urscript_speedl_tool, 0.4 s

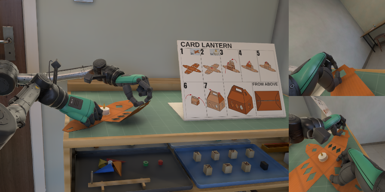R -164 359 879, 6 73 68, 99 1 -10, 33, tips 15 14 124, 15 80 125, 6 44 74, -10 40 66, -21 39 60. L 26 301 871, 56 75 -35, -65 66 39, 1, tips 18 -34 107, 19 -57 107, 6 -45 62, -10 -43 56, -22 -42 51. Base. Camera 374, 2 30 95, 100 -6 0

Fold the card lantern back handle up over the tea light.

speedl(in_tool([0.000, 0.000, 0.000, 0.00, 0.00, 0.00]), a=5) # right
rq_move(168) # right
set_thumb([0.000, 0.000, 0.000]) # right
set_index([0.000, 0.000, 0.000]) # right
set_middle([0.000, 0.000, 0.000]) # right
set_ring([0.000, 0.000, 0.000]) # right
set_little([0.000, 0.000, 0.000]) # right
speedl(in_tool([-0.002, -0.004, -0.031, 0.23, 0.00, 0.00]), a=5) # left
rq_move(255) # left
set_thumb([0.000, 0.000, 0.000]) # left
set_index([0.000, 0.000, 0.000]) # left
set_middle([0.000, 0.000, 0.000]) # left
set_ring([0.000, 0.000, 0.000]) # left
set_little([0.000, 0.000, 0.000]) # left
set_base([0.000, 0.000, 0.000])
